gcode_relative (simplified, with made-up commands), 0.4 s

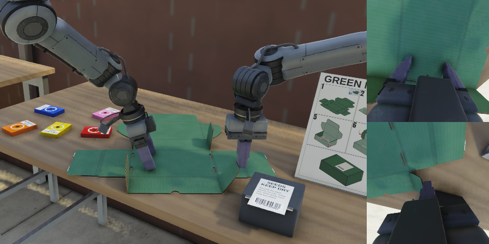R 210 -100 68, 0 -2 -100, -15 -99 2, 0. L 352 116 19, -5 -34 -94, -99 16 0, 80. Base. Camera -575 251 525, 90 -22 -39, -22 -98 5

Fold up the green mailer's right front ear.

T1 G91 G1 X8.1 Y55.3 Z1.0
T2 G91 G1 X0.0 Y0.0 Z0.0 A0.0 B0.0 C0.0 S80.0
